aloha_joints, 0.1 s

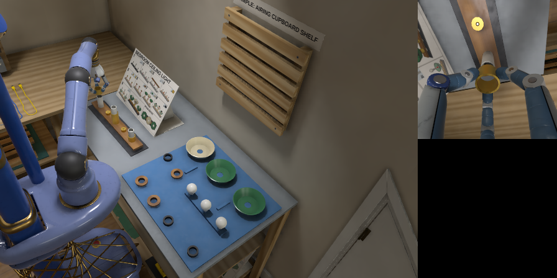R joints -59 53 5 49 -4 78 -76, 362 536 145, 0 0 -100, -75 66 0, 30, tips 0 -23 146, 20 11 147, -20 12 146. Torso joints 516. Base. Camera -52 -881 1200, 46 54 -70, 81 -58 8
[-1.026, 0.929, 0.082, 0.854, -0.072, 1.361, -1.327, 0.21, 0.000, -0.023, 0.146, 0.020, 0.011, 0.147, -0.020, 0.012, 0.146, 0.516, 0.000, 0.000, 0.000]

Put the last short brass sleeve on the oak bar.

[-1.041, 0.935, 0.048, 0.894, -0.045, 1.314, -1.337, 0.11, 0.000, -0.011, 0.141, 0.006, 0.003, 0.140, -0.007, 0.005, 0.139, 0.516, 0.000, 0.000, 0.000]
